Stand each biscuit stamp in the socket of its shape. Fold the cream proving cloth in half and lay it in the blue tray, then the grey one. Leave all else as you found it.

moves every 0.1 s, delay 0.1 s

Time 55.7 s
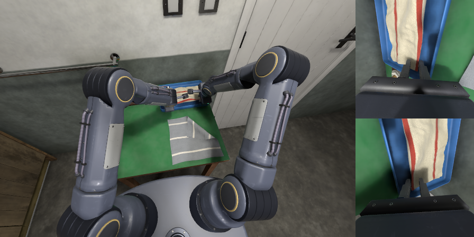C557 R532670398491589545485454587022e561560325 L483670390491583555515556419022e457564314

R501476488 L502478488
R502472485 L501476484499500500514
R503472477496500499500 L499480476497500500500
R503476468493500499478 L498487468493500499500
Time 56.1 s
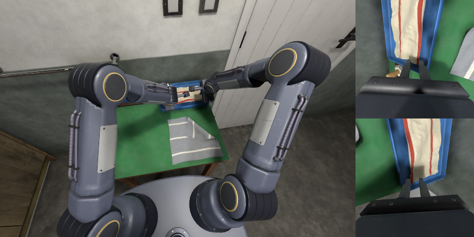C557 R533658392492590544485456588022e565552316 L483661383491584554515555418022e454556308

R496486457490500498500 L497495458488500498500e475489492
R488496450488500498500 L495501451485500497500
R480504448487500497500 L494504447483500497500
R477508448486500497500 L494504446482501497500
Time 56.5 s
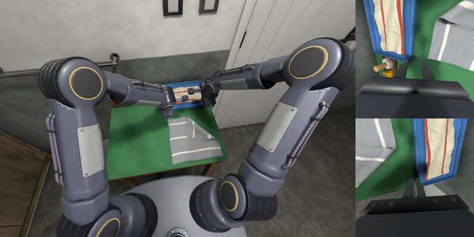C557 R530655375494595531484469594001e567547309 L482660366493592539516540410036e446552305

R475510448486500498500 L494504445482501497500
R475511448486500498500 L494503445482500497500
R477510452488500498500 L495502450484500497500
R479509456488500498500 L496503455485500497500
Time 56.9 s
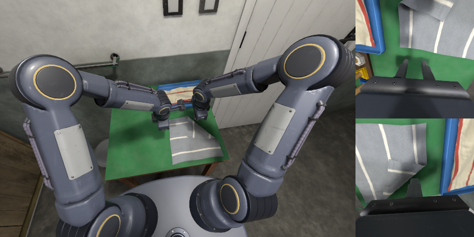C557 R520659354498599512483488598000e562545309 L480661344498599515517515403036e437549302

R484506467491500498500 L497502466489500498500
R489504477494500499500 L498501477492500499500
R494501488 L498500488
R498500495499501500500 L500500495
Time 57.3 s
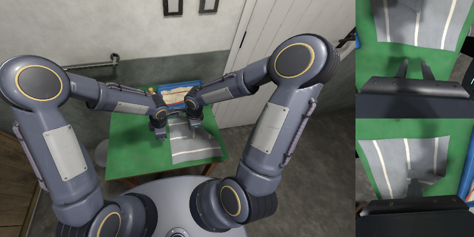C557 R514662341500600500483500599000e558546311 L479662331500600500516501401036e432549300

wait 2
R500499500
hold
R500500499
R500505499
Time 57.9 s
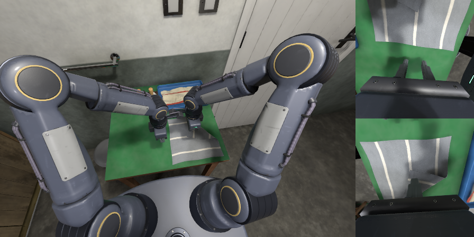C557 R514662341500600500484500599000e558546311 L479662331500600500516500401036e431549300

R500512499
R500518499
R500521499
R500519499
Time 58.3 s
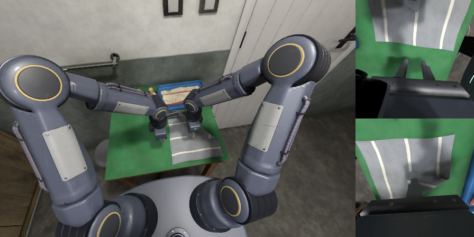C557 R514668341500600500484500599000e555549316 L479662331500600500517500401036e431549300

R500514500
R500507499
hold
R500499499
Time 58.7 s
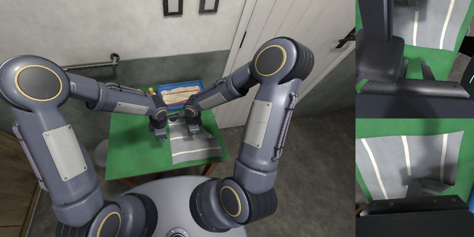C557 R514673341500600500484500599000e554551318 L479662331500600500517500401036e431549300

hold
hold
R500500499
R500502499
R500504499
